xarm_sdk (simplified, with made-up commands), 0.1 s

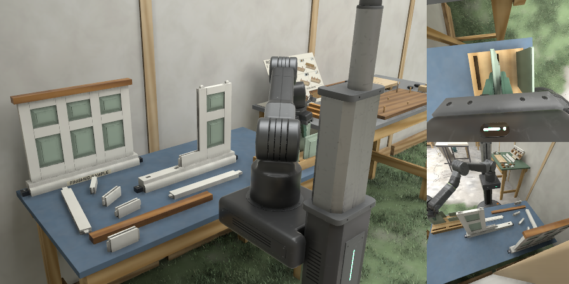R 506 -663 132, 0 -26 -97, -100 1 0, 13. Base. Camera -674 817 821, 73 -58 -37, -63 -78 0
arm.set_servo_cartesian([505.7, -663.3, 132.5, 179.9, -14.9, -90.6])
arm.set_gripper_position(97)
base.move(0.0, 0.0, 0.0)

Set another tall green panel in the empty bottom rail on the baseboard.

arm.set_servo_cartesian([506.3, -662.9, 159.0, 180.0, -14.9, -90.6])
arm.set_gripper_position(0)
base.move(0.0, -0.1, 0.0)
